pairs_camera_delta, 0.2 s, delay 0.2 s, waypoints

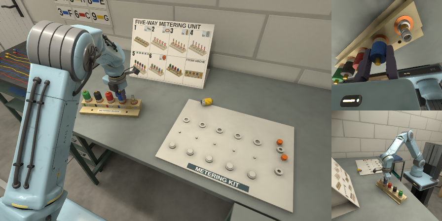R -187 -62 817, 6 70 71, 84 35 -42, 28. Base. Camera 599, -5 -71 -70

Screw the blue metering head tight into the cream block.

position x=-10 y=+5 z=-1 rotation rx=+2.4 ry=+31.4 rz=+32.0 grip=-8 | base forward=+0 left=+0 turn_left=+0.0
